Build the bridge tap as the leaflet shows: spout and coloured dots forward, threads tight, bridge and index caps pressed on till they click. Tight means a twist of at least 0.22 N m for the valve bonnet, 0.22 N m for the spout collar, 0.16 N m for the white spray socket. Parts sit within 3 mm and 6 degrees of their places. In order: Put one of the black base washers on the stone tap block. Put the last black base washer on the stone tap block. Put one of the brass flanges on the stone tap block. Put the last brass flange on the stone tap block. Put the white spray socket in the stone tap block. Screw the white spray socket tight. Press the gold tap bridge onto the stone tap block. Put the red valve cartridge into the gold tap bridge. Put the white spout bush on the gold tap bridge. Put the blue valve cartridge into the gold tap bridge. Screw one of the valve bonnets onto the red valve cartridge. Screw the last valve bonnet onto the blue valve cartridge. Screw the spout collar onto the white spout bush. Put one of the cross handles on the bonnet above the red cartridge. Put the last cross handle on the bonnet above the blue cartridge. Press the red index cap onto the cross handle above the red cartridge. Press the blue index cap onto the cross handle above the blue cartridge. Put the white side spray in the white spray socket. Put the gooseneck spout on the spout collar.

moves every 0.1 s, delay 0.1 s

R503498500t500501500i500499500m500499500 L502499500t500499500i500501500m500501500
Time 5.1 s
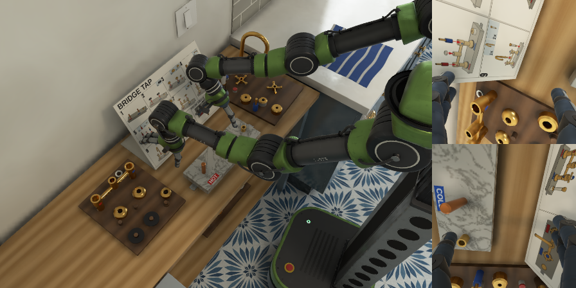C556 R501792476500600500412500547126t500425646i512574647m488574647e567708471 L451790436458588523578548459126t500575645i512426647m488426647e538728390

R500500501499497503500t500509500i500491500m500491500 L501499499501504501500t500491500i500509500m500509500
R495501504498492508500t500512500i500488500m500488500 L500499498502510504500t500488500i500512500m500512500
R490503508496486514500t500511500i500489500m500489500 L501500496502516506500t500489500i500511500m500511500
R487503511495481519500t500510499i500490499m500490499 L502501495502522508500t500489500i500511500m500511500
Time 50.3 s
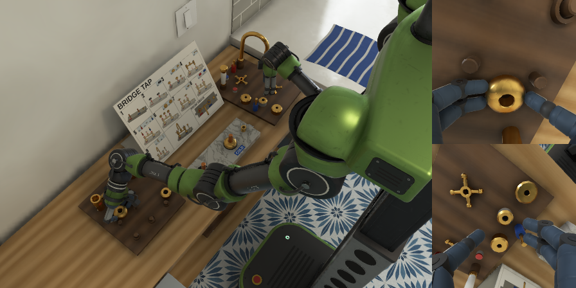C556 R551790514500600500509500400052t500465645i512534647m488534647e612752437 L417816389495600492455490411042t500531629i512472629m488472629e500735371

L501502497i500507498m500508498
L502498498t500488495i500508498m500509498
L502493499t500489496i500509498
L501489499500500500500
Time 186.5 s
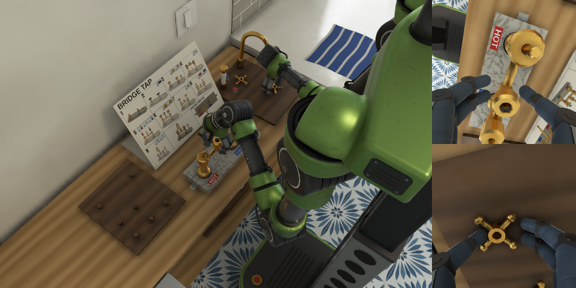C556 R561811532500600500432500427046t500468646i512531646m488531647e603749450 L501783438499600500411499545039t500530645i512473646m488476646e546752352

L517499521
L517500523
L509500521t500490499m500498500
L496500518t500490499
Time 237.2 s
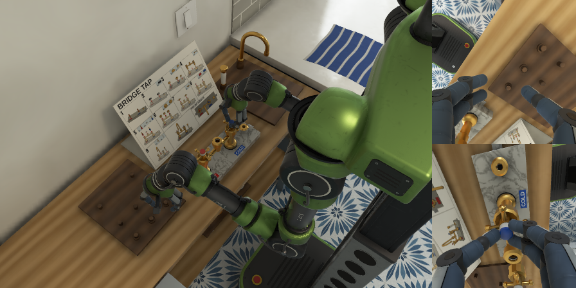C556 R513775459489599494572504430012t500485644i512515646m488513647e611752433 L459775378500600500400500509046t500532645i512469647m488470646e550752345

R501478503t500497500i500504500m500504500
R500476517501502499500t500487500i500512500m500515499
R498481534501504499500t500485501i500514500m500516500
R497491549501505498500t500487501
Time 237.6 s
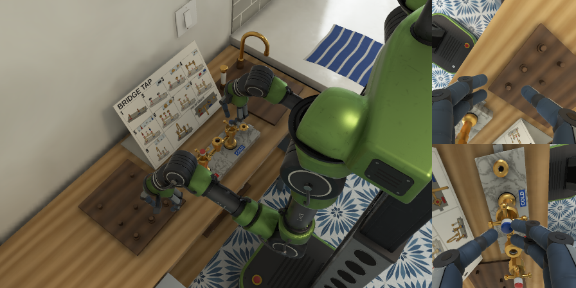C556 R513769462489599495571504430026t500478644i512522646m488521646e606752434 L459775378500600500400500509046t500532645i512469647m488470646e550752345

R496499558501506497500
R496503563501507497500
R496505564501507497500
R497505564502507498500
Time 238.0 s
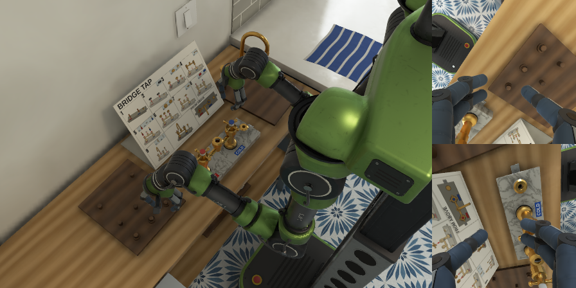C556 R511769485493600496565502424045t500469645i512531646m488530647e598750441 L459775378500600500400500509046t500532645i512469647m488470646e550752345

R497505563502507498500
R497505562502507498500
R496505563502507497500
R496505563502507497500
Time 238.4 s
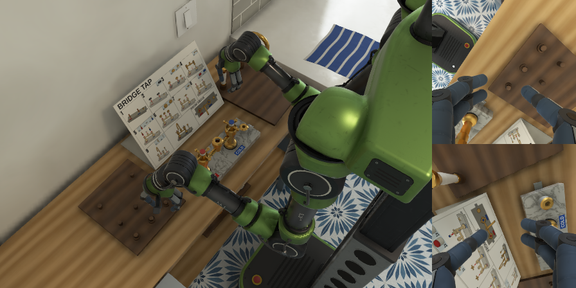C556 R510771507496600498558501419045t500469645i512531646m488530647e590746450 L459775378500600500400500509046t500532645i512469647m488470646e550752345

R496505563501507497500
R496505562501507498500
R497507557501507498500
R498513541
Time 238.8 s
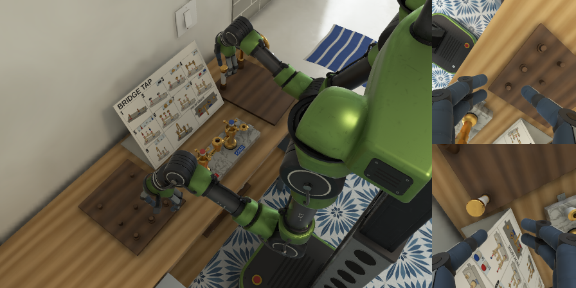C556 R508773529499600499551499414045t500469645i512531646m488530647e582740461 L459775378500600500400500509046t500532645i512469647m488470646e550752345

R500518523501503499500
R501515508
R501508502
hold
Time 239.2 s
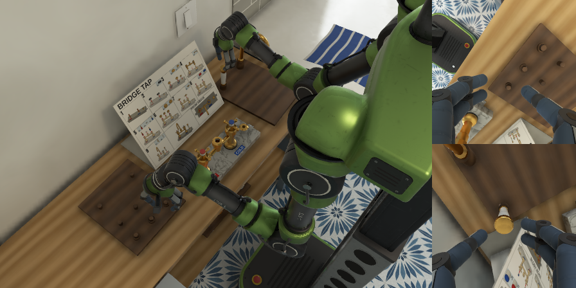C556 R508778536500600499549499413045t500469645i512531646m488530647e580738464 L459775378500600500400500509046t500532645i512469647m488470646e550752345

hold
hold
R500502499501500500500
R500506499
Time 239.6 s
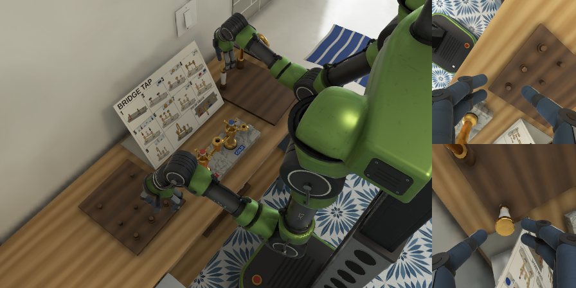C556 R508779536500600500549500413045t500469645i512531646m488530647e580738464 L459775378500600500400500509046t500532645i512469647m488470646e550752345

R500511499
R501513499
R501513499
R501511499
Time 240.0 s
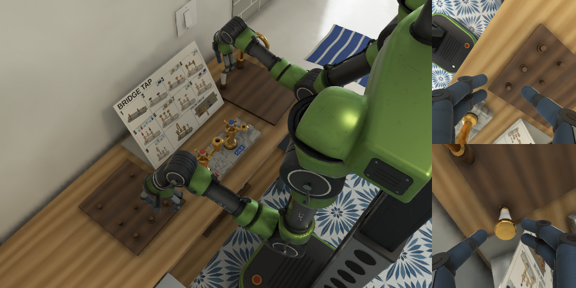C556 R508783536500600500549500413045t500469645i512531646m488530647e581739463 L459775378500600500400500509046t500532645i512469647m488470646e550752345

R501507500
hold
hold
hold
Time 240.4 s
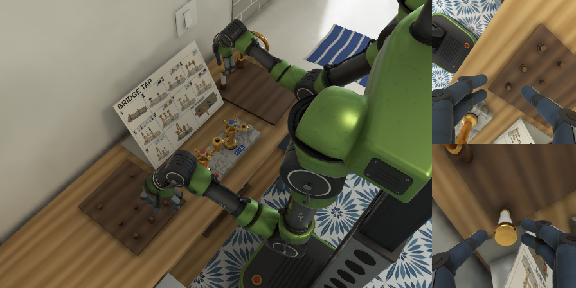C556 R508785536500600500549500413044t500469645i512531646m488530647e581739463 L459775378500600500400500509046t500532645i512469647m488470646e550752345

Rt500504500i500497500m500496500
Ri500496500m500495500
Rt500505500m500495500
Rt500505500i500496500m500495500
Rt500504500i500496500m500495500
Rt500504500i500496500m500495500
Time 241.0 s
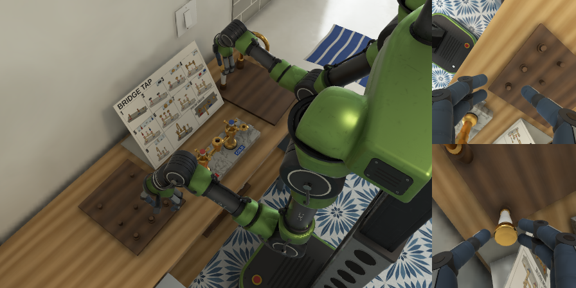C556 R508785536500600500549500413033t500475645i512526646m488524647e581739463 L459775378500600500400500509046t500532645i512469647m488470646e550752345

Rt500504500i500496500m500495500
Rt500504500i500496500m500495500
Rt500504500i500496500m500498500
Rt500499500i500496500m500500499
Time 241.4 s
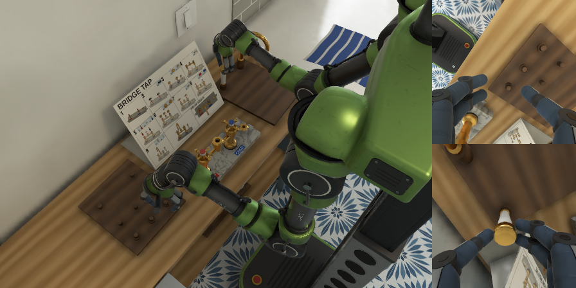C556 R508785536500600500549500413026t500478646i512522646m488521647e581739463 L459775378500600500400500509046t500532645i512469647m488470646e550752345

Rt500501500i500501500m500498499
Rt500505499i500498500m500495499
Rt500509497i500496499m500493498
hold
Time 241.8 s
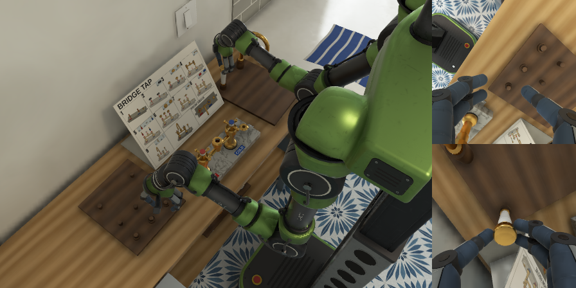C556 R508785536500600500549500413024t500479645i512521646m488520647e581739463 L459775378500600500400500509046t500532645i512469647m488470646e550752345

R501498499i500494498m500492498
R501490499t500507498
R501482499
R501475499t500508498
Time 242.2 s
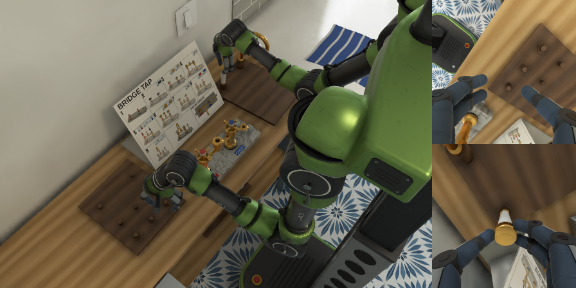C556 R508782536500600500549500413024t500479645i512521646m488520647e581739463 L459775378500600500400500509046t500532645i512469647m488470646e550752345

R501472498
R504472489t500509497i500494498m500492498
R508474477t500510497i500493498m500490497
R513482460
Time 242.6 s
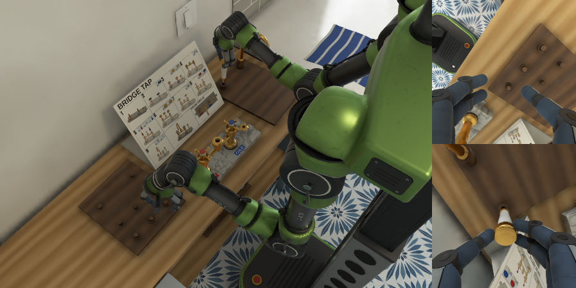C556 R509773531500600500549500413024t500480645i512521646m488520647e581739462 L459775379500600500400500509046t500532645i512469647m488470646e550752345

R518489448499500500500
R520494440i500492498
R521495438498500499500
R520495438
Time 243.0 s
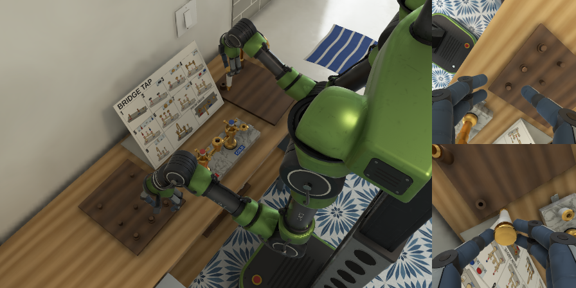C556 R516770511500600500549500413023t500480645i512520646m488520647e589746451 L459775378500600500400500509046t500532645i512469647m488470646e550752345

R520496439
R520496439498500499500
R520497439
R520496439498500499500
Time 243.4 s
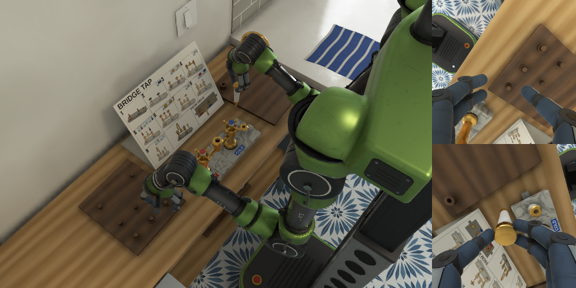C556 R521769492501600499549498413023t500480645i512520646m488520647e599750441 L459775378500600500400500509046t500532645i512469647m488470646e550752345

R519498443
R515507458
R509516476499500499500
R504515490
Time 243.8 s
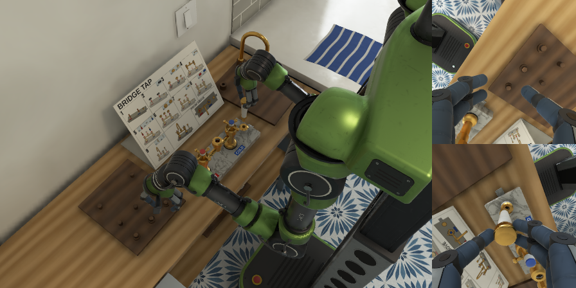C556 R526771476501600498549497413023t500480645i512520646m488520647e608752435 L459775378500600500400500509046t500532645i512469647m488470646e550752345

hold
hold
hold
hold
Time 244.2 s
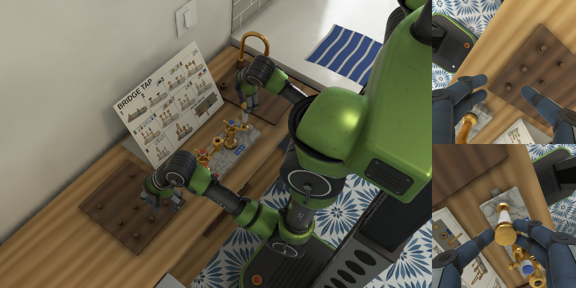C556 R526773475502600497549496413023t500480645i512520646m488520647e608752435 L459775378500600500400500509046t500532645i512469647m488470646e550752345

R501500498501500501500
R501501498502500502500
R501503498
R501504499501500502500
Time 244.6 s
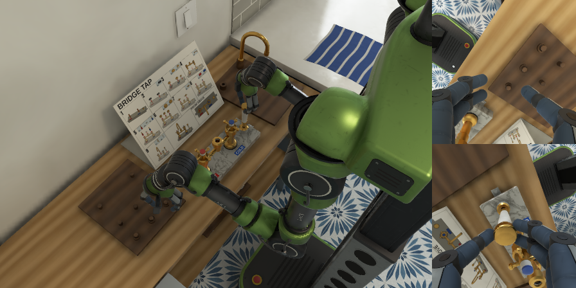C556 R527774475501600499549499413023t500480645i512520646m488520647e610752434 L459775378500600500400500509046t500532645i512469647m488470646e550752345

R501506500
R501508500
R501511500
R501513499
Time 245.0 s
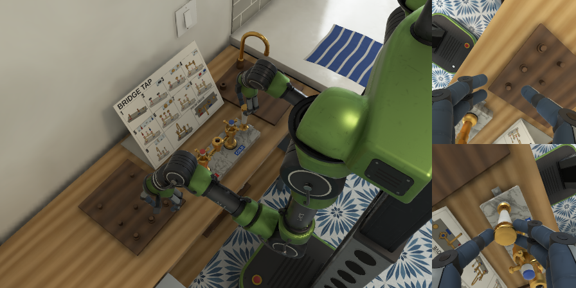C556 R526777475499600499549499413023t500480645i512520646m488520647e611752434 L459775378500600500400500509046t500532645i512469647m488470646e550752345

R501512499
R501510499
hold
hold
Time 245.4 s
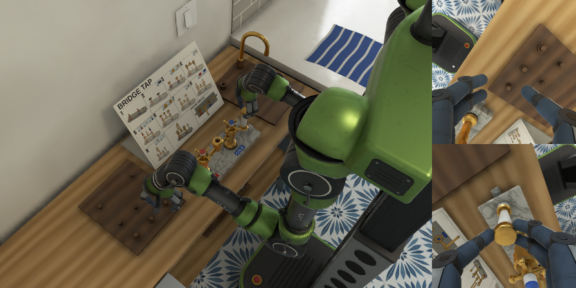C556 R526780475500600499549499413023t500480645i512520646m488520647e613752433 L459775378500600500400500509046t500532645i512469647m488470646e550752345

R501500500
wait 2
Rt500505499i500496499m500495499
R501499499t500500499i500499500m500499500
R501498499t500499500i500502500m500502500
R501496500t500497500i500503500m500503500
R501490500t500497500i500504500m500504500
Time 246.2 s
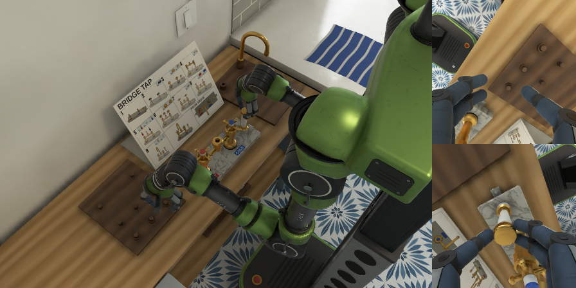C556 R526780475500600499549499413028t500477645i512523646m488522647e613752433 L459775378500600500400500509046t500532645i512469647m488470646e550752345

R500482500499501501500t500492500i500507500m500508500
R493479499493507507500
R486479498487514514500i500504500
R480481500481521519500m500502499
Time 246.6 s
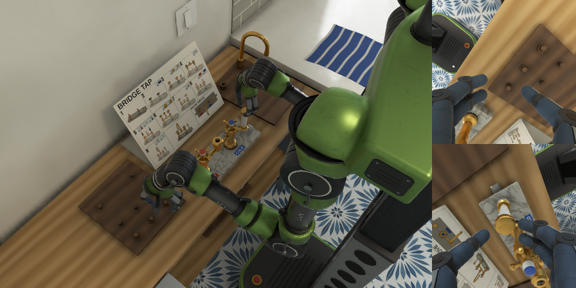C556 R523773474489599490540495408042t500470645i512529647m488529647e610752434 L459775378500600500400500509046t500532645i512469647m488470646e550752345

R477480503477525521500
R477479507475527521500
R479479511474528520500
R482479516473529518500
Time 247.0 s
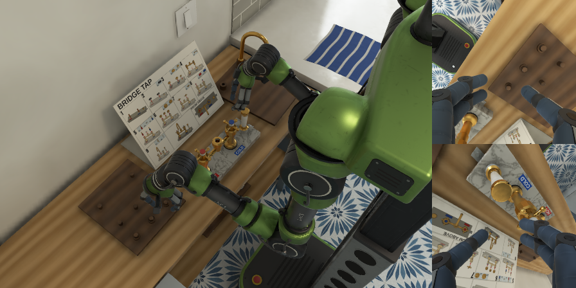C556 R514766477458586470512473405042t500470645i512529647m488529646e607752437 L459775378500600500400500509046t500532645i512469647m488470646e550752345

R484479520472529517500
R487479525472529516500
R490480528471529515500
R494481532471530514500
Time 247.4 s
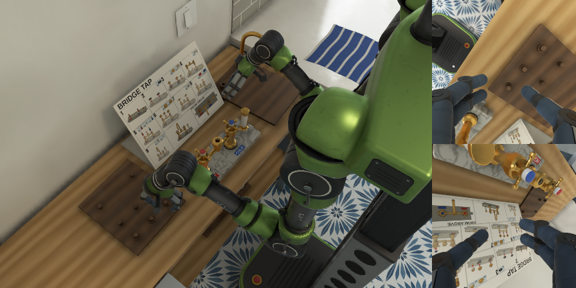C556 R509759484435567464491446417042t500470645i512529647m488529646e605751442 L459775378500600500400500509046t500532645i512469647m488470646e550752345

R497482536470530513500
R500483540470529511500
R503484543470529511500
R507486545469529510500
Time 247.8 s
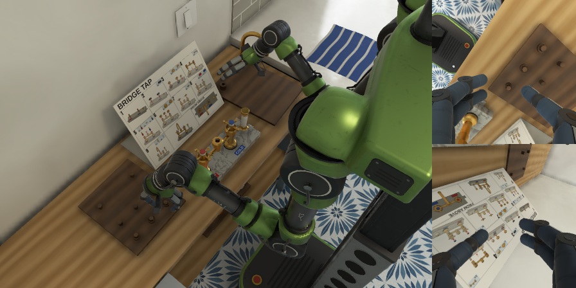C556 R508753498414543471476418448042t500470645i512529647m488529646e604750446 L459775378500600500400500509046t500532645i512469647m488470646e550752345

R511488547469529509500
R516490548468528509500
R519492549468528508500
R523494550467528508500
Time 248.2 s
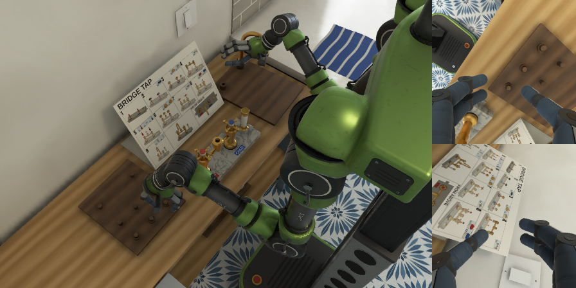C556 R513748518403523493477403498042t500470645i512529647m488529646e605749451 L459775378500600500400500509046t500532645i512469647m488470646e550752345

R526497550467527507500
R530500549466526507500
R532502548465525507500
R535505546465525507500
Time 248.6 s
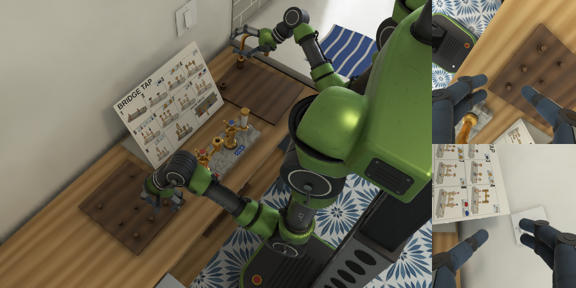C556 R523749536403517516492410544042t500470645i512529647m488529646e607748457 L459775378500600500400500509046t500532645i512469647m488470646e550752345

R537507544465524507500
R539509540464523507500
R539511536464521507500
R536512530467519507500
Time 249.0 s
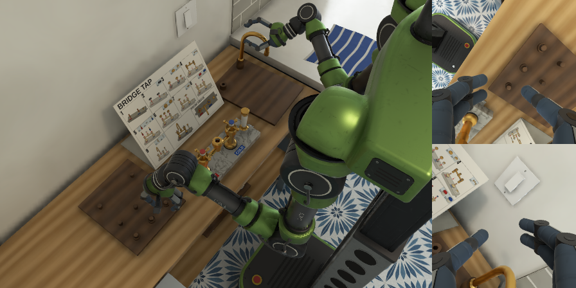C556 R537752550408520534515438577042t500470645i512529647m488529646e610747462 L459775379500600500400500509046t500532645i512469647m488470646e550752345

R532512524470516507500
R527511518475513506500
R521510513479510504500
R513506507487506502500
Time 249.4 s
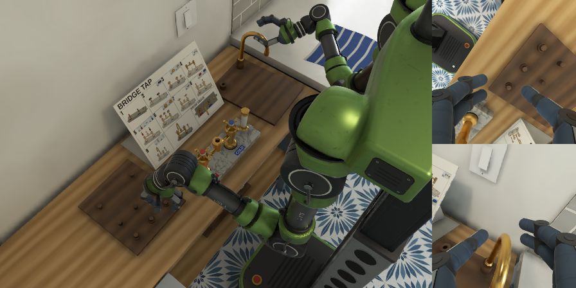C556 R545756557412525541530462587042t500470645i512529647m488529646e612746464 L459775379500600500400500509046t500532645i512469647m488470646e550752345

R506503503494503501500
R502500500
hold
hold
hold
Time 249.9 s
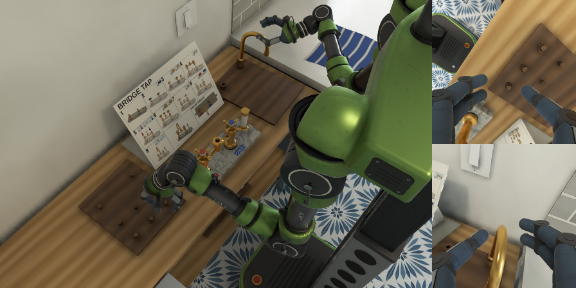C556 R546757558413526542533467589042t500470645i512529647m488529646e613746465 L459775379500600500400500509046t500532645i512469647m488470646e550752345

hold
R500498498
hold
hold
R500499498
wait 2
R496504502501500501500t500503500i500497500m500497500
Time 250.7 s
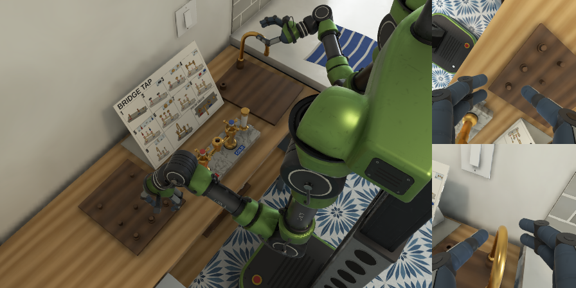C556 R546757557413526542533467588042t500470645i512529647m488529646e613746465 L459775379500600500400500509046t500532645i512469647m488470646e550752345

R491510504i500498500m500498500
R487515506501500501500i500498500m500498500
R486516506t500503500i500498500m500498500
R487515505t500507498i500494499m500495499
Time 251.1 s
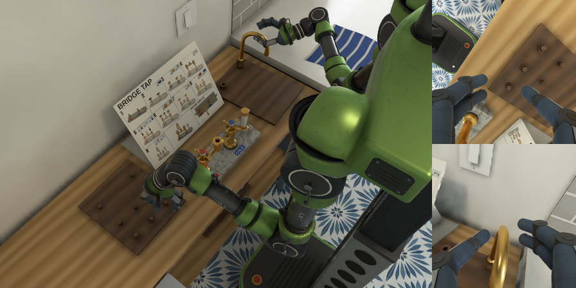C556 R542761560413525542533466588037t500473645i512527647m488527646e611745466 L459775379500600500400500509046t500532645i512469647m488470646e550752345

R489513504t500502500i500499500m500499500
R493508502t500498500i500501500
Rt500496501
hold
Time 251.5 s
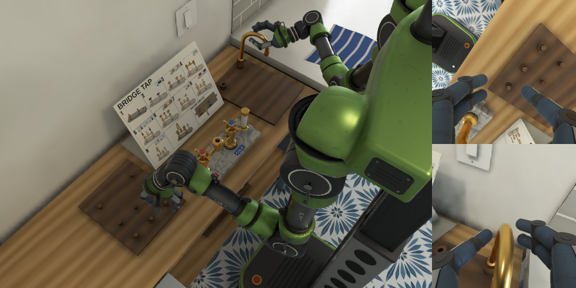C556 R539765561413525542533466588036t500473645i512526646m488526646e610745468 L459775379500600500400500509046t500532645i512469647m488470646e550752345

hold
Rt500504500i500496500m500497500
Rm500496500
Rt500504500i500496500
Rt500504500i500496500m500496500
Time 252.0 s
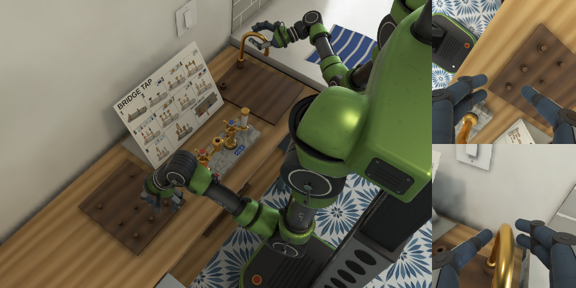C556 R539765561413525542533466588029t500477645i512522646m488523646e610745468 L459775379500600500400500509046t500532645i512469647m488470646e550752345

Rt500504500i500496500m500496500
Rt500504500i500496500
Rt500504500i500496500m500496500
Rt500504500i500496500m500496500
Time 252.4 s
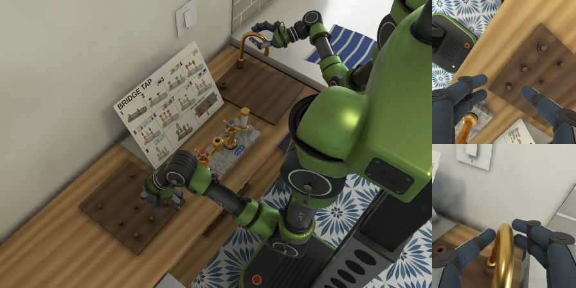C556 R539765561413525542533466588020t500481645i512518646m488519646e610745468 L459775379500600500400500509046t500532645i512469647m488470646e550752345

Rt500504500i500496500
Rt500504500i500496500m500496500
Rt500504500i500495500m500496500
Rt500504500i500501500
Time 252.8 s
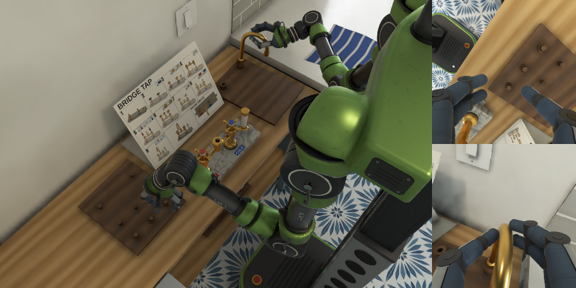C556 R539765561413525542533466588011t500486645i512515647m488514646e610745468 L459775379500600500400500509046t500532645i512469647m488470646e550752345

Rt500499500m500496501
Rt500499500m500496501
Rt500505498i500494498m500497499
Rt500515494i500487496m500491496
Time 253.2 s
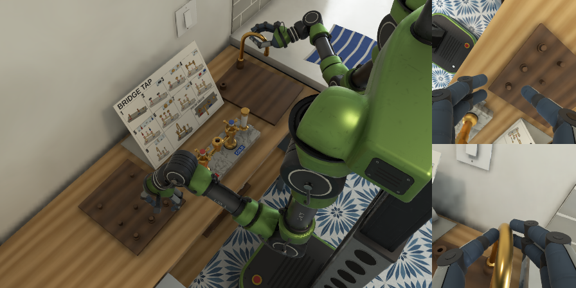C556 R539765561413525542533466588010t500486645i512515646m488512647e610745468 L459775379500600500400500509046t500532645i512469647m488470646e550752345

R501497499t500516493i500486496m500490495
R501489499t500516493i500486495m500489495
R501480499t500517492i500485494m500489494
R501473499t500519491i500483493m500487494
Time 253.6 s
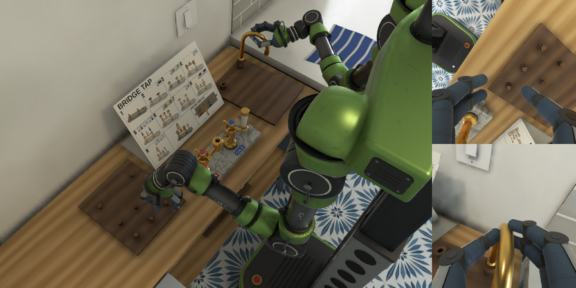C556 R539763561413525542533467588007t500489645i512514646m488510646e610745468 L459775379500600500400500509046t500532645i512469647m488470646e550752345

R501470498t500521489i500481492m500486493
R500467497t500523487i500479490m500485492
R498466493
R491470477500501500500m500485493
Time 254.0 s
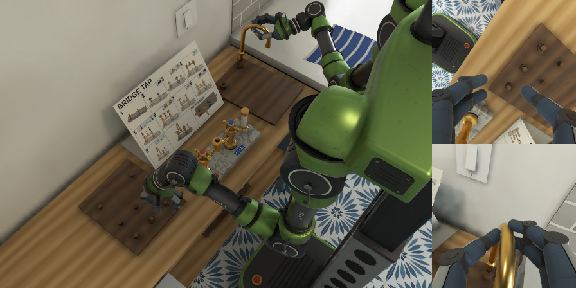C556 R539751560413525542533466588005t500490644i512514646m488510645e610745468 L459775379500600500400500509046t500532645i512469647m488470646e550752345

R483476458500502500500
R477482443500503501500
R475484438500503501500
R474485436500503501500
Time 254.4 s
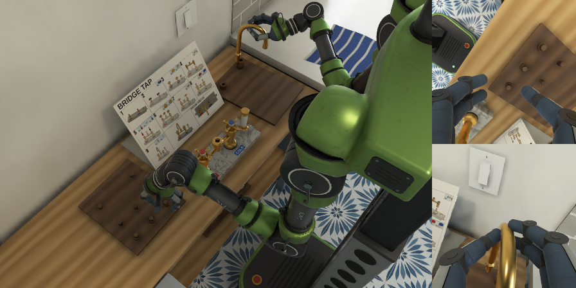C556 R531745542415525546537467587005t500490644i512514646m488510645e610749455 L459775378500600500400500509046t500532645i512469647m488470646e550752345

R474485437500503500500
R476486437500503500500
R478486437500503500500
R480486435500503501500
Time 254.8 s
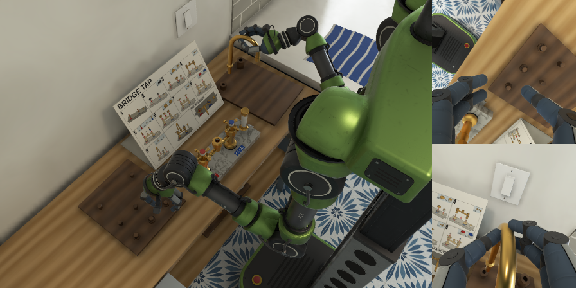C556 R522740520417526549540467585005t500490644i512514646m488510645e614752439 L459775379500600500400500509046t500532645i512469647m488470646e550752345

R482486434500503501500t500521488i500478489
R484486434500502501500
R486486434500502500500
R489486434500502500500
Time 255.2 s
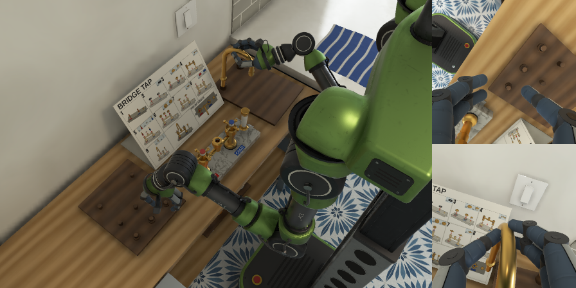C556 R516736497419526552543467584005t500490644i512514646m488510645e621752427 L459775378500600500400500509046t500532645i512469647m488470646e550752345

R491487433500502500500
R493487433500503501500
R495488432
R496488432500502501500t500521489i500477489m500486494
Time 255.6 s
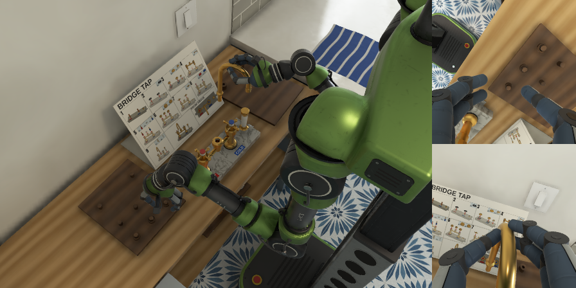C556 R513732477421526555546467582005t500490644i512514646m488510645e633751423 L459775378500600500400500509046t500532645i512469647m488470646e550752345

R497488432500502500500
R497487432499502500500
R497487433499502500500
R497488433500502501500
